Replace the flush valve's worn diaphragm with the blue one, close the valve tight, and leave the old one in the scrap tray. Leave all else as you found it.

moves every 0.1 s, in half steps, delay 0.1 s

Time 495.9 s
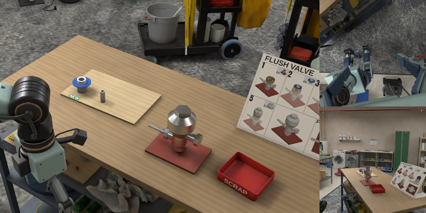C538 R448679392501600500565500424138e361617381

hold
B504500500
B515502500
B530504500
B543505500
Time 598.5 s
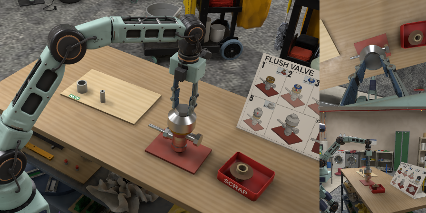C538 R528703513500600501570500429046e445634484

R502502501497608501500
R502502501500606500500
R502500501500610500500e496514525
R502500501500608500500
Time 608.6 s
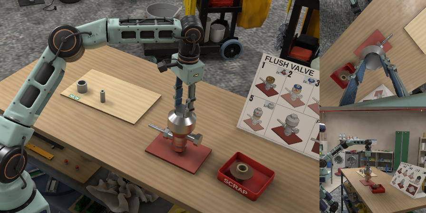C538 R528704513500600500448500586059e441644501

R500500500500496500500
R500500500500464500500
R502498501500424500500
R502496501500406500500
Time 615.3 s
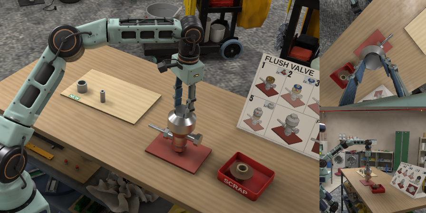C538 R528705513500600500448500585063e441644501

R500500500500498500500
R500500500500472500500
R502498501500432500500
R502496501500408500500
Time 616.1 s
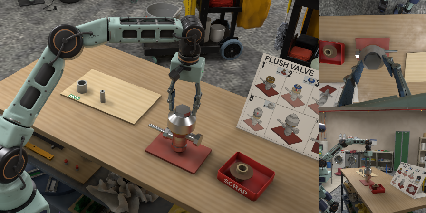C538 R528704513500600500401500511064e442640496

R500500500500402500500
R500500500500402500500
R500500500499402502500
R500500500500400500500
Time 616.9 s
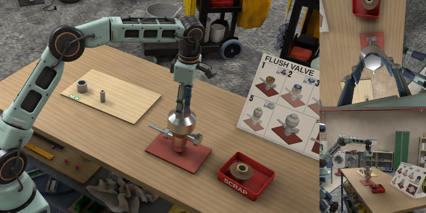C538 R528704513500600500484500401064e444635487

R500500500499400502500
R499502502499400502500
R500500500502402501500
R500500500502402501500
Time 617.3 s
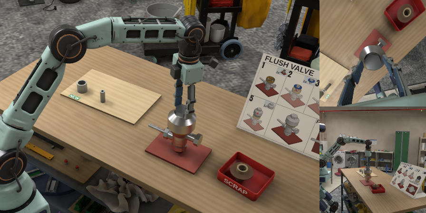C538 R528704513500600500564500423064e446634484

R500500500500400500500
R500500500500402500500
R500500500500402500500
R500500500500428500500
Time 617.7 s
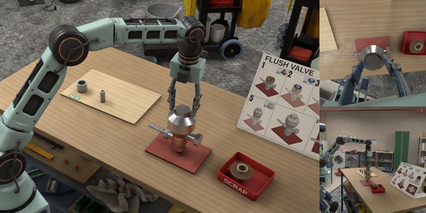C538 R528704513500600500598500480064e447633480

R500500500500470500500
hold
hold
R500500500500500500470
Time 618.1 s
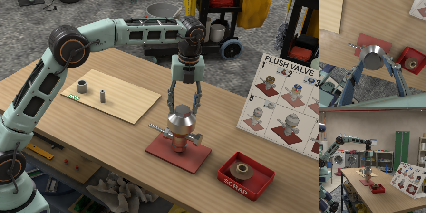C538 R528704513500600500600500503064e447633479

hold
hold
hold
hold
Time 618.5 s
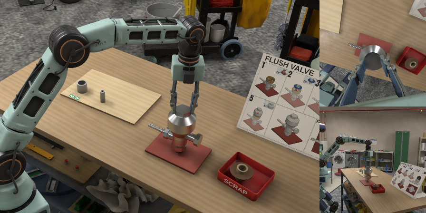C538 R528704513500600500600500504046e447633479

hold
R500500500500512500500
R500500500500552500500e494504515
R500500500500590500500
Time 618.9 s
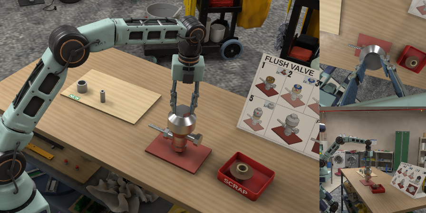C538 R528704513500600500599500486046e447633481

R500500500500604500500
R500500500500606500500
R500500500498608499500
R502498501498606499500
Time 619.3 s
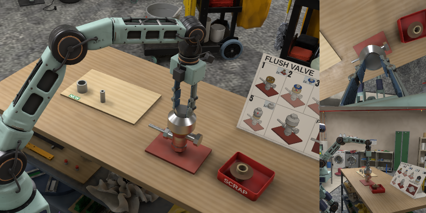C538 R528704513500600500549500413046e445634484

R502498501498606499500
R502498501498608499500
R502498501498610499500e491510525
R502498501498606499500
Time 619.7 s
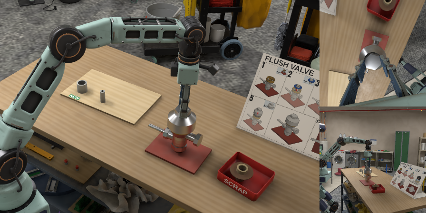C538 R528705513500600501478501402046e444636488

R502498501498606499500
R500498500498608499500
R500498500498606499500
R500498500498608499500e495516527
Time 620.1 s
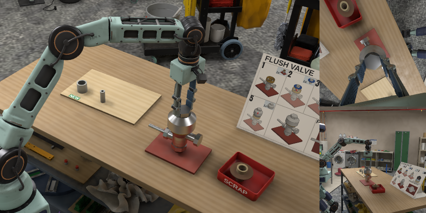C538 R528705513500600501409500459046e443637492

R500496500498608499500
R500496500497602501500
R500496500497586501500
R500496500497568501500
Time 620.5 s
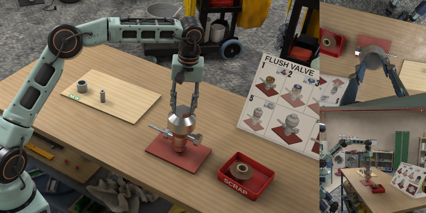C538 R528705513500600500404500528046e442640497

R500496500498550499500
R500496500500536500500
R500496500500526500500
R500496500500518500500
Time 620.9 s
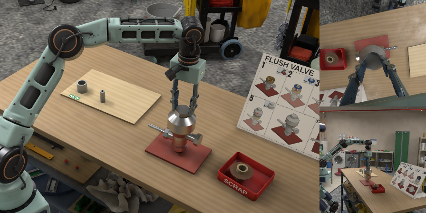C538 R528705513500600500413500550046e442641498

R500496500500510500500
hold
hold
R500496500500508500518
hold
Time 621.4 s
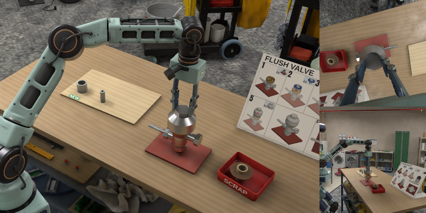C538 R528705513500600500414500551048e442642498

hold
hold
R500496500
R498476499
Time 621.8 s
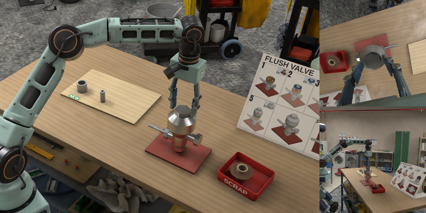C538 R528704513500600500415500553064e442642498

R496456498500500500540
R489442494500500500540
R479440489500500500540
R463446480500500500540e466472491
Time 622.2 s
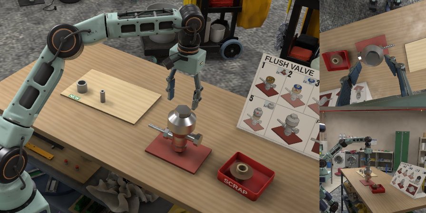C538 R526693512500600500415500553090e441638495

R450458474499500502540
R451470477499500502535
R459476479
R468482483
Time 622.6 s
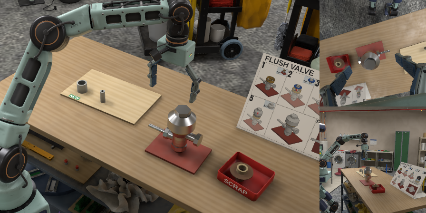C538 R516685506500600500415500553138e430631492

R477486488
R489494494
hold
hold
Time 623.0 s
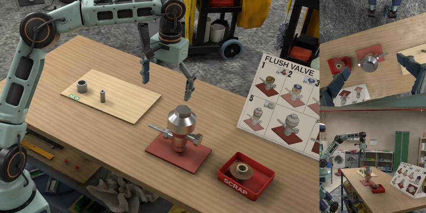C538 R513683505500600500415500553138e428629491

R500500500
hold
hold
hold
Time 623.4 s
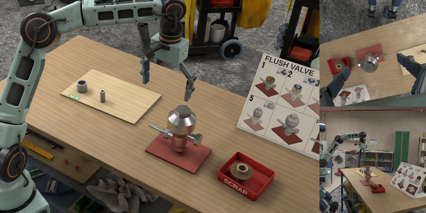C538 R513683505499600500415500553138e428629491

hold
hold
hold
hold
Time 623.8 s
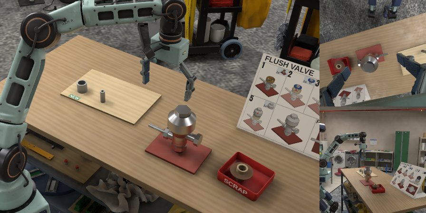C538 R513683505499600500415499553138e428629491

done
